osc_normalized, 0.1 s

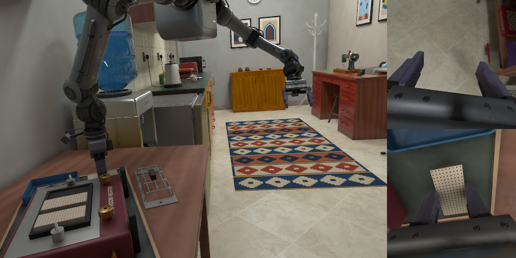R -168 -495 36, 0 0 -100, -64 77 0, 46. L 443 139 140, 14 -73 -67, -99 -17 -3, 94. Base. Camera 403 -1167 378, -33 91 -25, 94 32 -8

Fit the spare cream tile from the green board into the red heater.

[0.001, -0.001, 0.074, 0.000, 0.000, 0.000, 0.12, 0.000, 0.000, 0.000, 0.000, 0.000, 0.000, -1.00, 0.000, 0.000, 0.000]
